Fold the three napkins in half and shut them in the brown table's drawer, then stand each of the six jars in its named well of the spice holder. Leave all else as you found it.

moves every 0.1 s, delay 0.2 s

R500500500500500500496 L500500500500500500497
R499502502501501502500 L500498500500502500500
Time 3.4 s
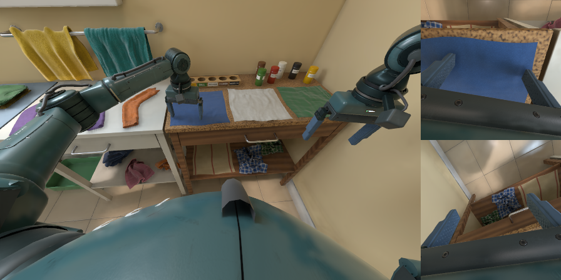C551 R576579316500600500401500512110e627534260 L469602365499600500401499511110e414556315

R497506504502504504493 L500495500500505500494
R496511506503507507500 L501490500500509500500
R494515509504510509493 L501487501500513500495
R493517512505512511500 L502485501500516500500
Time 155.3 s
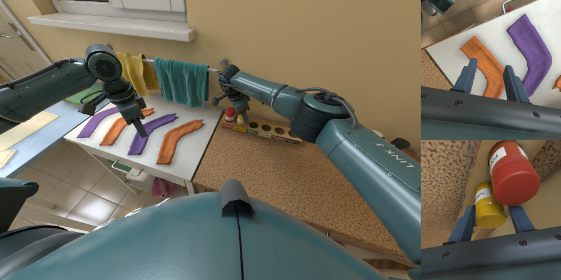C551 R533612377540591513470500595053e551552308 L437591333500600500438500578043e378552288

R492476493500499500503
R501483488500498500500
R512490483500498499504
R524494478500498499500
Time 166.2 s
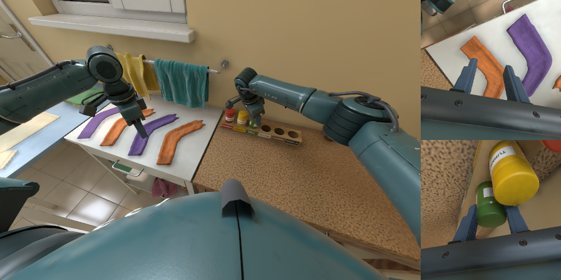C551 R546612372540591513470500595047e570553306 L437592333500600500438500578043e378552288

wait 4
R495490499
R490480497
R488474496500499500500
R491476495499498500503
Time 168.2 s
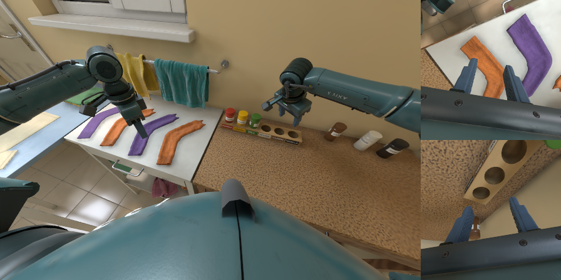C551 R575599358536591521451499587059e605545290 L437592333500600500438500578043e378552288

R543500486500494500500
R541500487500494500500
R540500489500494500500
R540501490500494500500
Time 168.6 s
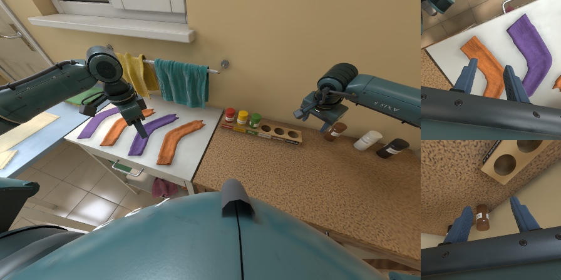C551 R596599351534591524443500582062e619544276 L437592333500600500438500578043e378552288

R540501492500494500500
R541501493500494500500
R541501494500494500500
R542502495500494500500
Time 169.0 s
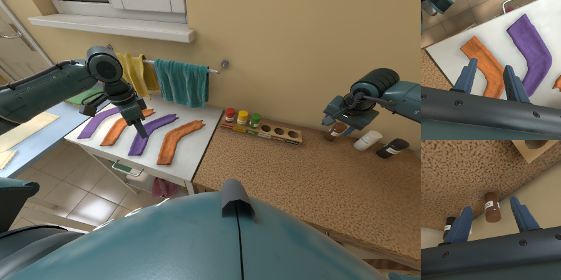C551 R613599347532591527436500577062e625544264 L437592333500600500438500578043e378552288

R541503497501494500500
R541503498501494500500
R541503498500494500500
R541503499500494500500
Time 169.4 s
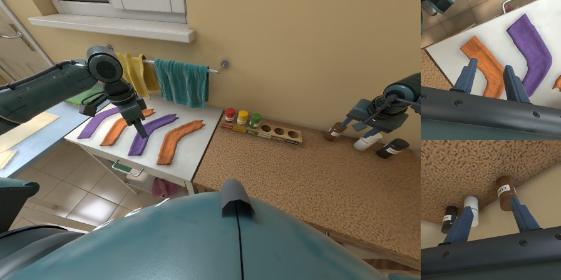C551 R631600346529591530429500571062e629544256 L437592333500600500438500578043e378552288

R537503500500495500500
R533503500500495500500
R524503500500496499500
R517502500501497499500
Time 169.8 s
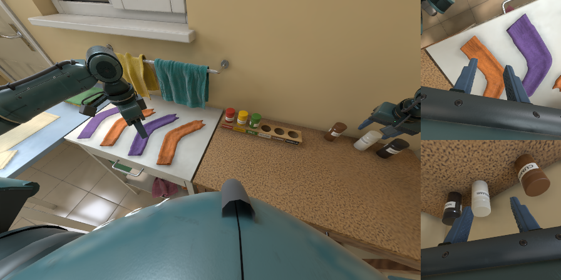C551 R648601345527591532424500564062e629545253 L437592333500600500438500578043e378552288

R508501500
R503500500500500500500
hold
hold
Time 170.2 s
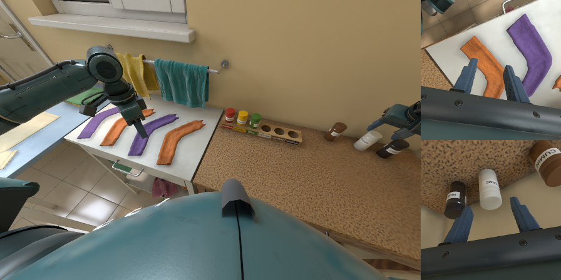C551 R656602345526591534421500561062e629545253 L437592333500600500438500578043e378552288

R501504502
R503510504
R505517505
R506520506500500500497
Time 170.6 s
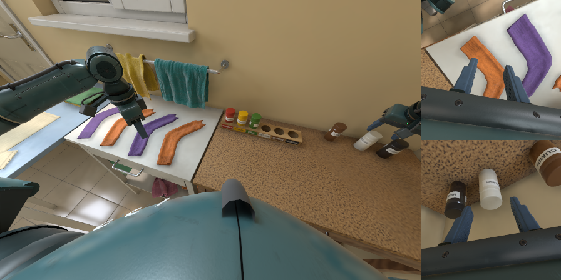C551 R656602346526591533421500561062e629545254 L437592333500600500438500578043e378552288

R506520507
R506518506
R504513504
R503509503
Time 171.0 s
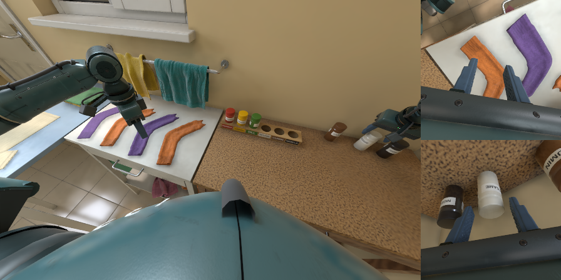C551 R659611349526591533421500561059e627549259 L437592333500600500438500578043e378552288

R501505502
hold
hold
hold
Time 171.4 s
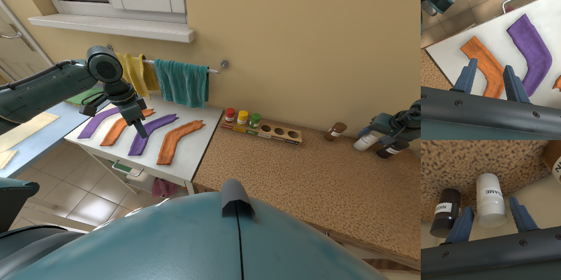C551 R659614350526591533421500561059e626550260 L437592333500600500438500578043e378552288

R500499500500500500496
hold
R500500500500500500496
hold
R500500500500500500496
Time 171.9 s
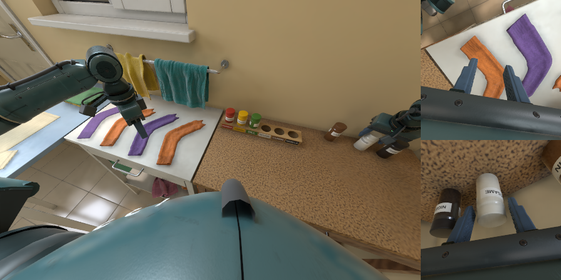C551 R659614350526591533421500561051e626550260 L437592333500600500438500578043e378552288

R500500500
R500500500500500500496
hold
R500500500500500500496
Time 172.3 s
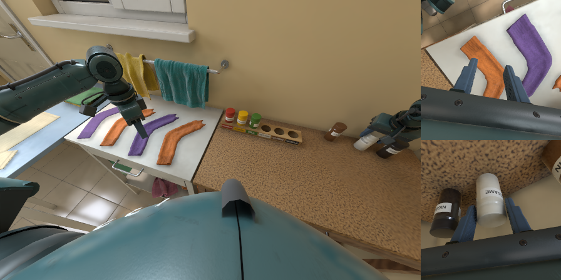C551 R659614350526591533421500561043e626550260 L437592333500600500438500578043e378552288

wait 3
R500500500500500500496
hold
hold
R500490499
R499479499
R498466499
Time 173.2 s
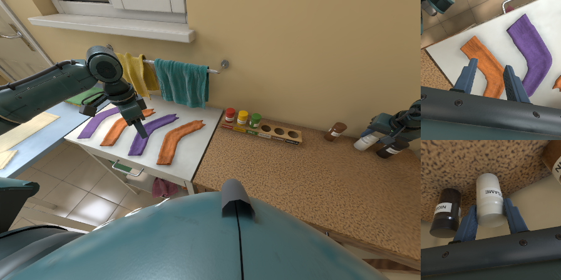C551 R659614350526591533421500561041e626550260 L437592333500600500438500578043e378552288

R495459499500502500500
R488457498500504500500
R479462497500506500500e503485493
R472476497500507500500
